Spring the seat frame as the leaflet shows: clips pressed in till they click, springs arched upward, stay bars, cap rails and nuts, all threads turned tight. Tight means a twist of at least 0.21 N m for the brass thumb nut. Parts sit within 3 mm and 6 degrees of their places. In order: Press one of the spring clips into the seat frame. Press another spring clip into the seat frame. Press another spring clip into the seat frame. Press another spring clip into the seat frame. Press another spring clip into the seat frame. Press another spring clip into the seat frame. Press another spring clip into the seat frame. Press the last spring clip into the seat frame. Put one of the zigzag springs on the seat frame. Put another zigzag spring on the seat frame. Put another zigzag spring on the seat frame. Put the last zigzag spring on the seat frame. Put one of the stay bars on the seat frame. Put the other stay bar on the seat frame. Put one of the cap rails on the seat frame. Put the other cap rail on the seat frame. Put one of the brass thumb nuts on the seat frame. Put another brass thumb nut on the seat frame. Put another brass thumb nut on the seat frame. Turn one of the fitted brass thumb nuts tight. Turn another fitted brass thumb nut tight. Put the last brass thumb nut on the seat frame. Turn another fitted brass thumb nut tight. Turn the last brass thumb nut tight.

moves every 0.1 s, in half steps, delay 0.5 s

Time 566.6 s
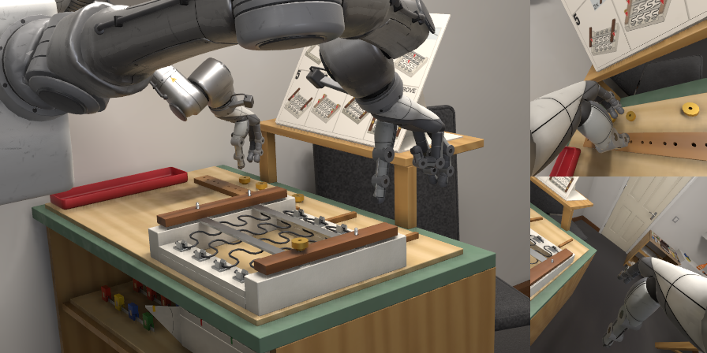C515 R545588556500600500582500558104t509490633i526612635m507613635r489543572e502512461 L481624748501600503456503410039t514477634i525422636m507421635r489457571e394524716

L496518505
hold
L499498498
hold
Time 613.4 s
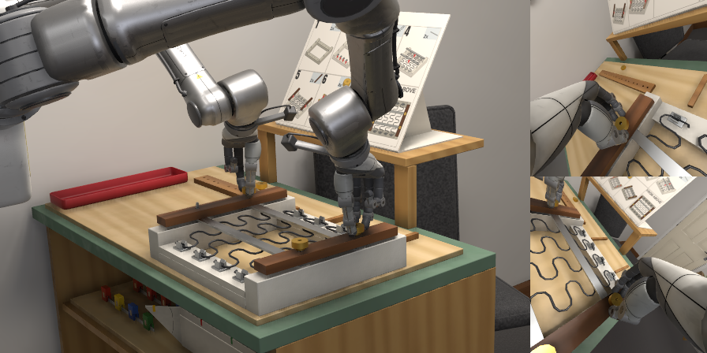C515 R531619607499600500544500590022t515531635i526569636m507570635r489544571e518509522 L484619673500600500519500402024t515470634i526431635m507430635r489457571e423517679

Rt501514496r500500497 Lt502482495
Rt501514496r500500497 Lt501485496i499507498m500506498r500500497
Rt501514496r500500497 Lt501486497r500500497
Rt501514496r500501497 Lt501486497i498508498r500500497
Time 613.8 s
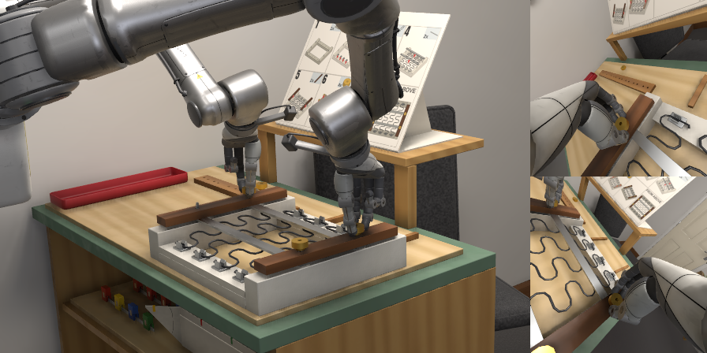C515 R531619608499600500544500590020t516532634i526568636m507569635r489544570e518509522 L484619673500600500519500402023t515472635i526433636m507433636r489457571e423517679

Rt501514496r500501497 Lt501486497r500500497
Rt501514496r500501497 Lt501486496r500499497
R494500498500504500500t501514496r500501497 L496498501500504500500t501485496r500499497
R492502498498530499500t501514496e508530488 L498498501500532500500t501485496r500499497
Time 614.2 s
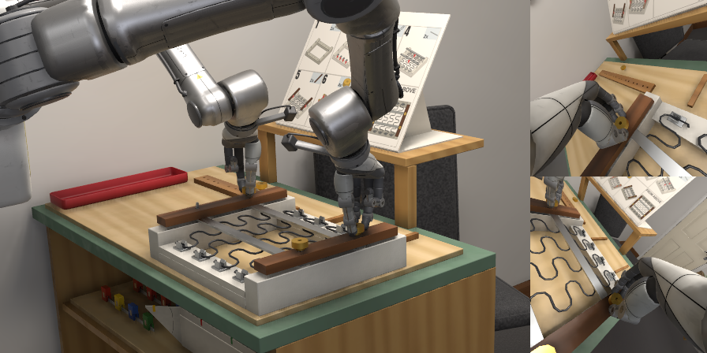C515 R531619607499600500544500590019t516533634i526568636m507569635r489544566e518509522 L484619673500600500519500402020t515468634i526433636m507432635r489457568e423517679

R494500498498564499500t501514496r500501499e510548493 L498498501500566500500t501484495i499508497e470486525
R496498499501590498500t501516495i498490497m499492497r500501499 L498498499500588500500t501481494i499509497m500507497r500499498
R498498499501604498500t501517494i498488496m499491496 L498498501501602498500t502479493m500508496e439486545
R498498499499612498500t501518494i498487496 L498498501499612498500t502480494r499498499
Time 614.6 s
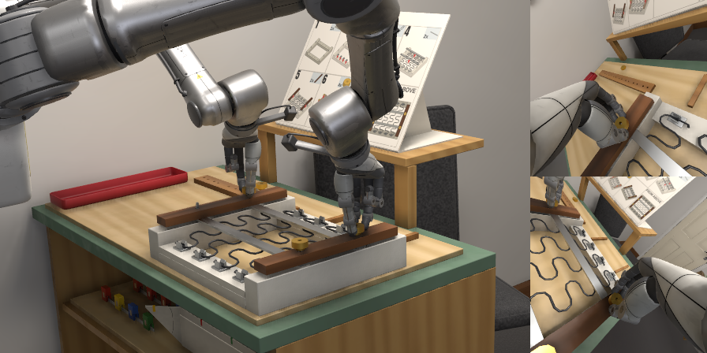C515 R531619607499600500545500589019t516533634i526568636m507569635r489545562e518509521 L484619673500600500519500402020t515469634i526433636m507432635r489456564e422517679

R498500499498614499500t501518494m500492497e491526593 L496498499498616499500t502479494i498509497
R498498499498616499500t501519494m500493498 L496498499498616499500t501480494m499508497e409520558
R499498498498616499500t501519494 L497498497499616498500t501480494
R497500497496614499500t501519494m500494498 L497498497499618498500t501480494
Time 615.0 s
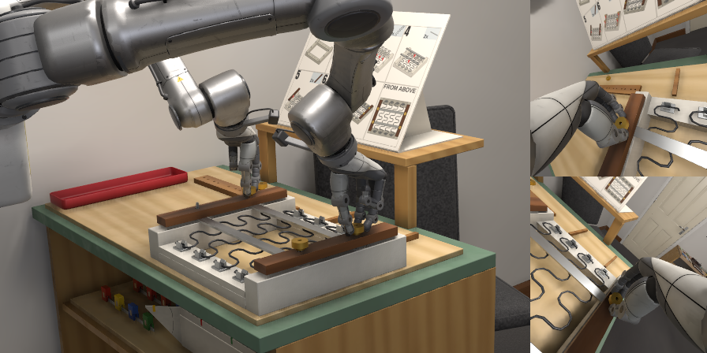C515 R531619607499600500581501558019t516534634i526569636m506569635r489546560e520518524 L484619673499600500471500404019t515468634i526434635m507432635r489455561e414513686

R497500495498614499500t501519494e478544577 L497498497499618498500t501480494
R497500495498614499500t501519494 L499498496498616499500t501481494
R497498495498612499500t501519494 L497498495498614499500t501481494e541498480
R498498493499612502500t501519494 L497498495498616499500t501481494
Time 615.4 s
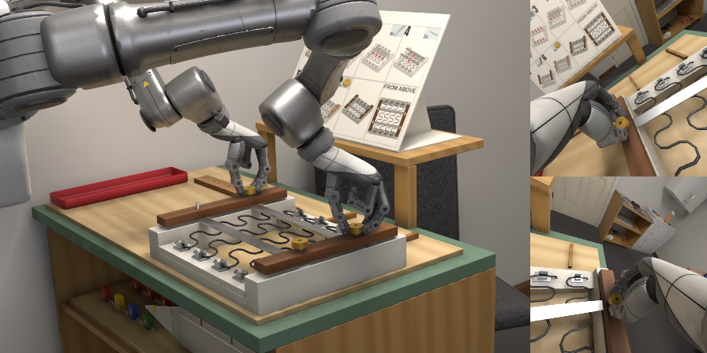C515 R530619607499600501598501479018t516533634i526568636m506567634r489546560e517523541 L484619673499600500410499456019t516468634i526433636m507432635r488453560e397515696

R497500495499614502500t501519494 L497496495498618499500t501480494e555554482
R495500495500614500500t501519494 L495496495498616501500t501481494e557584483
R495498495500614500500t501520494 L492498498499614502500t501480494e569586469
R495498495502614501500t501520494 L494498498501616502500t501480494e587574448
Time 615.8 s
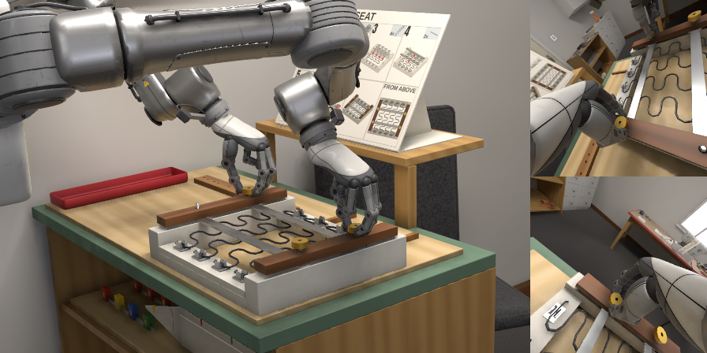C515 R530619608500600500550500413018t516533634i527568636m506567635r489546560e513533554 L484619673500600501407500538019t516468634i526433636m506432635r488453560e397512696

R495500495502614501500t501520494m500496498 L495498496501616502500t501481494
R495500495501612498500t501520493 L493498496501614502500t501481494i498510496e594564425
R495500496500612500500t501521493 L492498498501614502500t501481494
R495500496502614501500t501521494i498490497e523528417 L492498498501616502500t500481494i498510497
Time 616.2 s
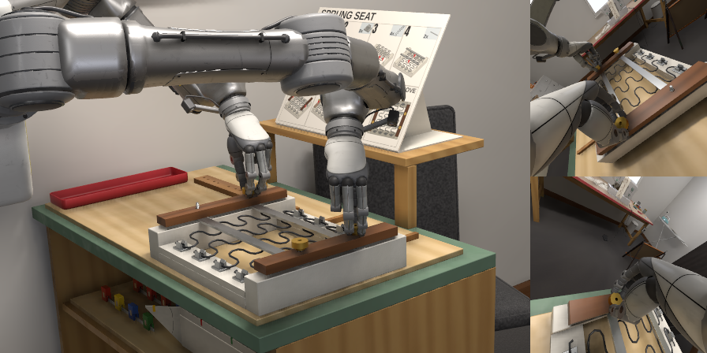C515 R530619608500600499469499405018t516532634i527567636m506566634r489546560e511543558 L484619673501600500466501594019t516468634i526433635m506432635r488453560e408524692

R495498496502616499500t501521494 L494498498501616502500t500481494i498509497
R495498496502616499500t501521494 L494498498502614501500t500480494e546504440
R497498497502616499500t501522493 L494498500502614501500t500480494
R496498499504598501500t501514496i498495498m500498499 L494498500502598501500t500488497i499505499m500505498
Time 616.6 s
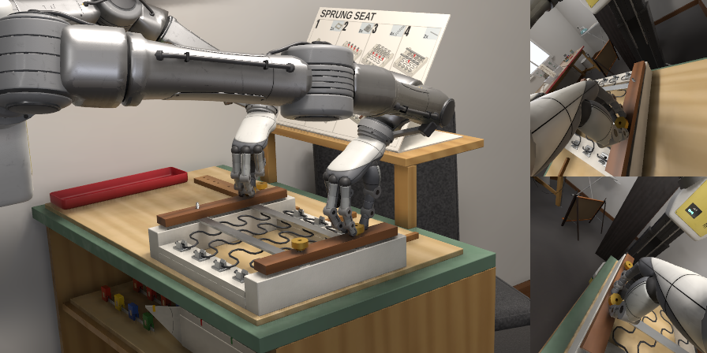C515 R530619608500600499409500458018t515532634i526566636m506566634r489546560e514551548 L484619673501600500547500588019t516468634i526434635m506432635r488453560e424534679

R494498498504554501500t500502500i500499500m500499500 L494498500501556502500t500498500i500501500m500501500
Rt500499500i500500499m500499500 Lt500500499i500499500m500499500
R494498500502502499500t500499500i501500500m500500499 Lt500500499
Rt500499500i500501500m500501500 L494498500i500498500m500498500
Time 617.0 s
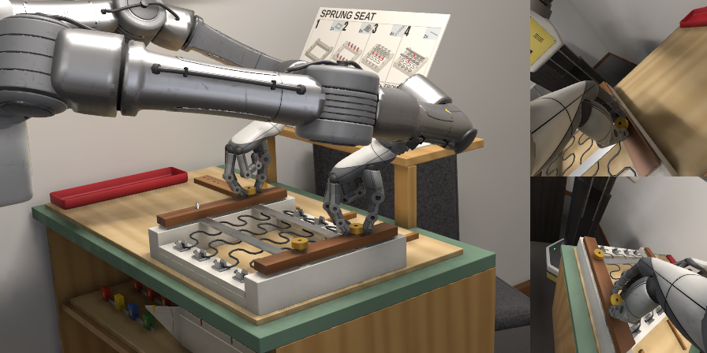C515 R531619608500600499408501539018t515532634i526566636m506566634r489546560e519554524 L484619673501600499597500525019t515468634i526434635m506433635r488453560e434531668

Lt500499500m500498500
Rt500497499i500504500m500504500 Lt500502500i500495500m500495500
Rt499496499i500507500m501506500r500498504 Li500496500
Rt500498500i499506500m501507501r500497507 Lt500502500
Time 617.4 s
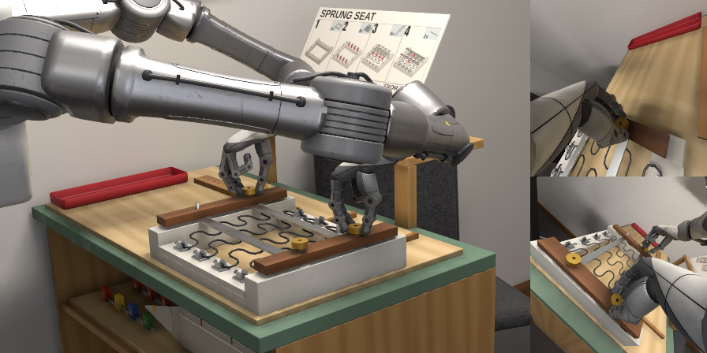C515 R530619608499600499427499568021t515530635i526567635m506567634r489546560e519554517 L484619673499600499599501490022t515471634i526433635m506432635r488453560e435528666

Rm501503501r500498509
R498498501501482498500t500502500m500500501 L496498499501484498500t500499500i500499500r500502504
R498498499501440498500r500500504 L496498499501440498500i500498500r500501505
R498496501498404499500m500499500r500500502 L496498501500402500500m501500500r501501506
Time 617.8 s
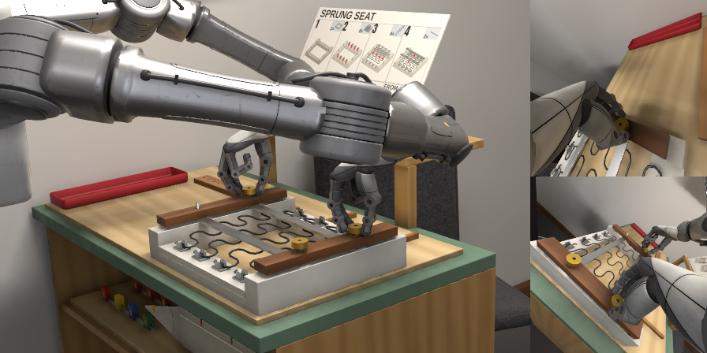C515 R530619607499600500427499568026t515528634i527569636m506570634r489546560e519554516 L483619673499600500599501490027t515473634i526430635m506429635r488453560e435528665

R496494505498388499500r500500502 L495498505500388500500r501501506
R495494505499384498500 L495498503500386500500r500501505e458530544
R494494498499384498500 L494496498498384499500r500502504
R495492496498384499500 L495496496499384498500
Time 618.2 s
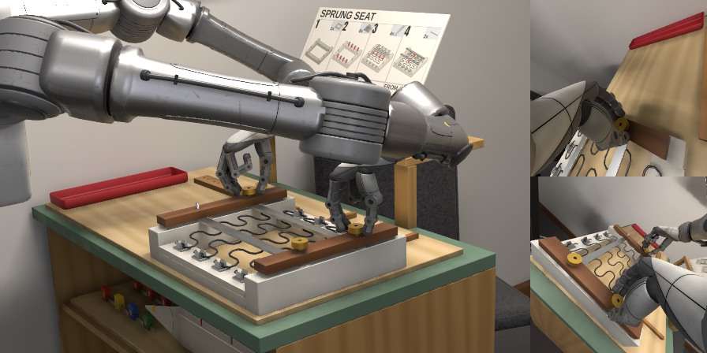C515 R530620607500600501420499560031t515527634i526574636m507574635r489544569e519555521 L483619673500600500600500499030t515473634i526428635m506427635r488454562e434531667

R495494496498384499500 L494496498499384498500
R496496499499386498500 L496496499499384498500
R499496498499384498500e487482538 L498498499499384498500e409472564
R499496498499384498500e494456523 L499496498499384498500
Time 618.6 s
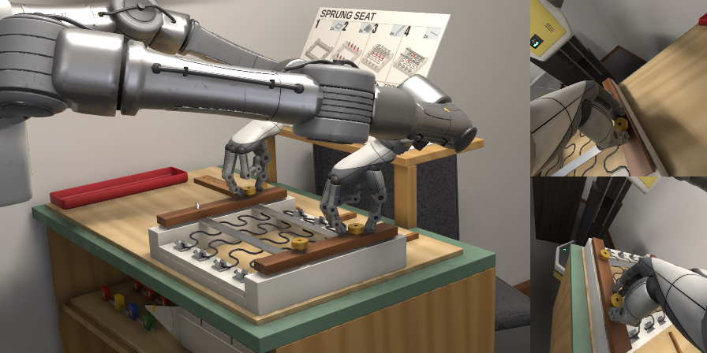C515 R530620608500600501401500485030t515528634i526574636m507574635r489544571e515551545 L484619673499600501570500571030t515473634i526426635m507427635r489456569e426536677

R499498496499384498500 L499496496499384498500
R501494496499384498500 L499496496499384498500
R499498496498386499500 L499496498501384498500
R501498496500386500500 L501496496501384498500
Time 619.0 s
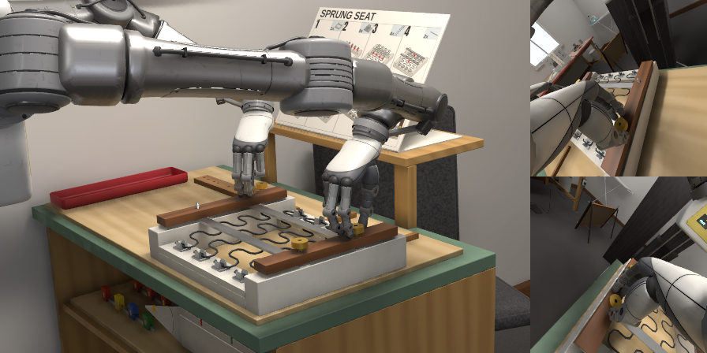C515 R530619607499600501445500417030t515527634i526574636m507574635r489544571e512545556 L483619673499600501494499600030t515473634i526426635m507427635r489457571e407530692

R501498496500388500500 L502496494501386498500
R501496496500388500500 L504494495501386498500e571414441
R499498498502388501500 L502494499502384499500e570446445
R499498498502386501500 L499498504504384499500e556488462
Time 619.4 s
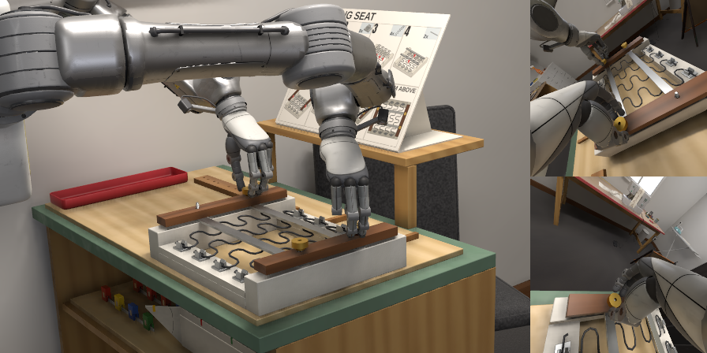C515 R530619607500600500526500403030t515527634i526574636m507574635r489544571e513533555 L483619673499600500422499562030t515473634i526426635m507427635r489457571e394519698

R498498499502386501500 L493500504506384502500e542528483
R499496502502388501500 L493502502503384503500e540562492
R500498500502388501500e508476421 L492502500503386505500e548566484
R501500498502392501500 L492504498503390505500e564548464
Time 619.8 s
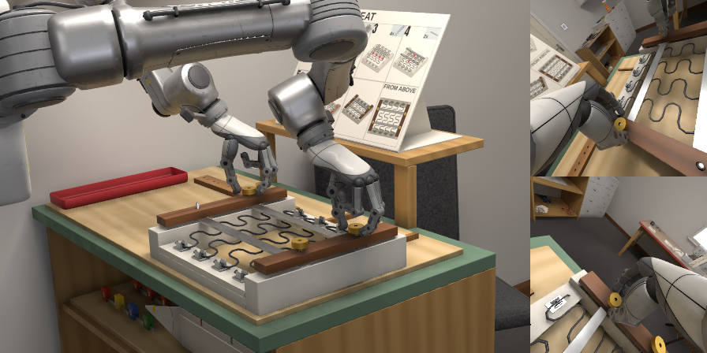C515 R531619607500600499589500454030t515527634i526574636m507574635r489544571e516522544 L485619673500600497401500484030t515473634i526426635m507427635r489457571e404503689

R499500498502404501500 L495502496503402503500e564530456
R497500497501414502500 L497498495504412501500
R500498500503438503500 L497498497503436503500
R503494503504470501500 L496500499501468502500
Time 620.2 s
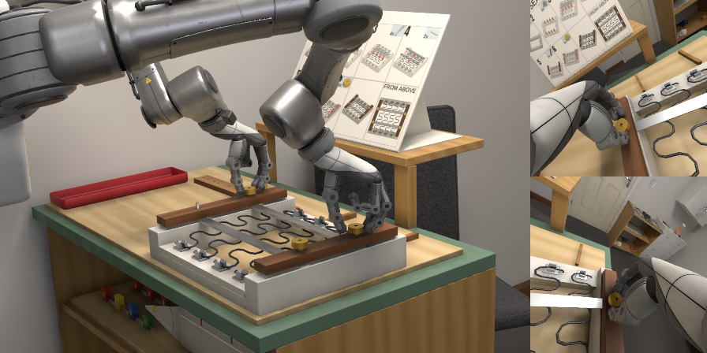C515 R530619608500600499594501535030t515527634i526574636m507574635r489544571e519515528 L484619674501600498446499416030t515473634i526426635m507427635r489457571e412512687

hold
R498498501
Rt500503500i500496500m500496500 Lt501496500i500503500m500503500
Rt501504500i500494500m500495500 Lt501495500i500505500m500504500
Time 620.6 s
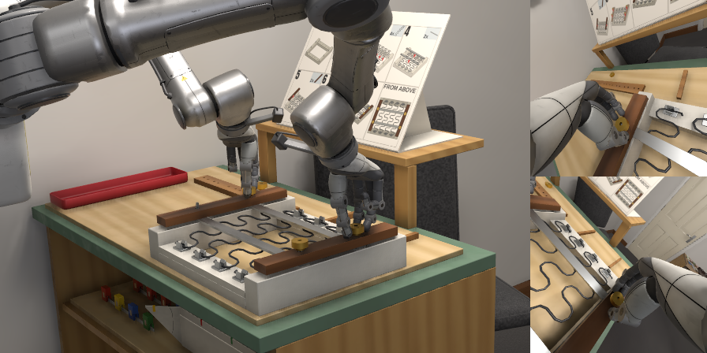C515 R530620607500600498550501586031t515527634i526574636m507575636r489544571e518509522 L484619673501600499511499401030t515473634i526426635m507427635r489457571e422517680

Rt501504500i500494500m500495500 L498498499t501495500m500504500
Rt501504500i500494500m500495500 Lt500501500i500505500m500505500
Rt499500500i500498500m500499500 Lt500501500i500505500m500504500
Rt500507498i499495498m500496498r500500499 Li499500500m500505500
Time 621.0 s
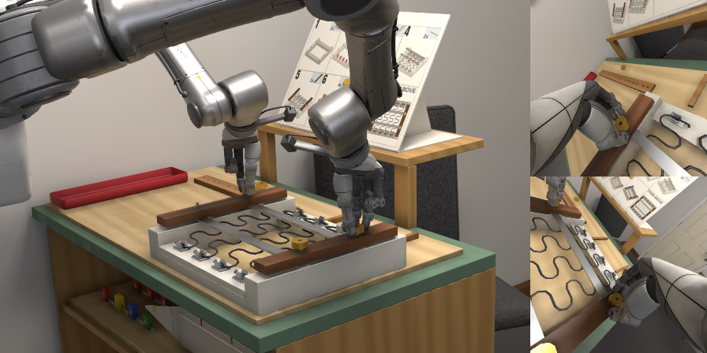C515 R531619607500600500544500590030t515528634i526574636m507574635r489544571e518509522 L483619673500600500519500402030t515473634i526426635m507427635r489457571e423517679

Rt501515496i499492497m500493497r500500497 Lt500496499i499502499m500501499
Rt502520494i498490497m500491496 Lt501488497i499505498m500503498r500499498
Rt502519494r500500497 Lt501484496i499508498m499505497r500500497
Rt502519494i498489497m499490496r500500497 Lt501486496r500500497
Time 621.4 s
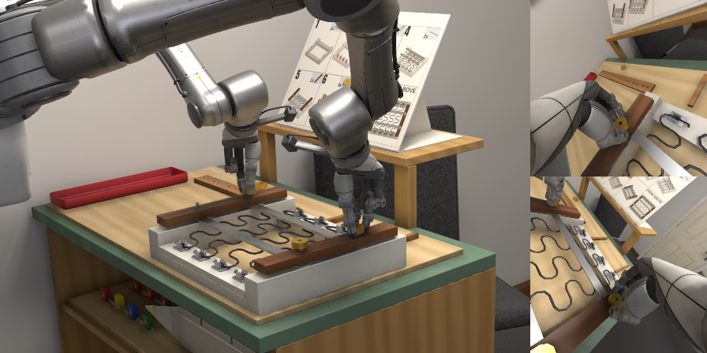C515 R531619607500600500544500590022t515531634i526569636m507569636r489544571e518509522 L484619673500600500519500402023t515470634i526431636m507432635r489457571e423517679

Rt502519494r500500497 Lt501487497i499508498r500500497
Rt501519494r500500497 Lt501487497r500500497
Rt501519494r500501497 Lt500487497r500500497
Rt501519494r500501497 Lt500487497r500499497
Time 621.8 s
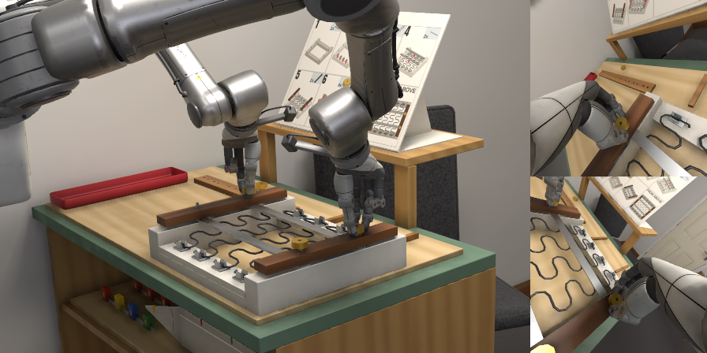C515 R531619607500600500544500590020t516532634i526568636m507568635r489544569e518509522 L484619673500600500519500402020t515469634i525432635m507433635r489456570e423517679

Rt501519494r500501497 Lt500487497r500499497
R492500498500518500500t501519494r500501497e505524495 L498498501500518500500t500487497r500499497
R494500498500552500500t501519494e510546486 L498498501500552500500t500487496r500499497e479486517
R496498499500580500500t501519494r500501499 L498498499500580500500t500485495i499509497m500505498
